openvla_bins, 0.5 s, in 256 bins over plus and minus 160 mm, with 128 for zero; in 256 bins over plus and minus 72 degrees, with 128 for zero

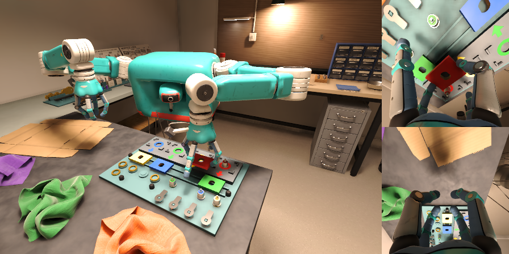R -343 -44 696, 1 89 45, 97 -12 22, 32, tips 0 -23 123, 23 0 123, 0 23 123, -23 0 123. L 30 96 579, 3 89 45, -86 -21 46, 59, tips 0 36 123, 83 0 119, 0 -36 123, -76 0 122. Base. Camera 1221, -3 -89 -46

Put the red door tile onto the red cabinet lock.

128 128 128 128 128 128 66 128 128 128 128 128 128 128 128 128 128 128 128 182 123 144 128 128 128 89 128 128 128 125 128 129 128 128 128 128 128 128 128 128 128
